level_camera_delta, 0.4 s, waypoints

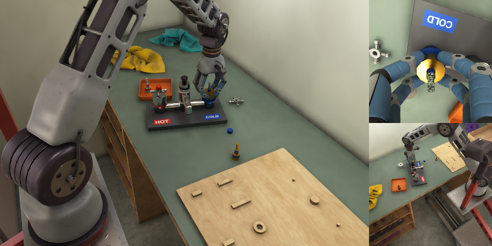R 86 607 914, 0 100 0, -91 0 -42, 17, tips 19 -15 146, 18 18 146, -18 17 145, -18 -16 146. Base. Camera 690, 0 64 77, 100 1 0

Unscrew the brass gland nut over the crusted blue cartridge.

R500500499500460500502t500499500i500501500m500501500r500498500 B500500500
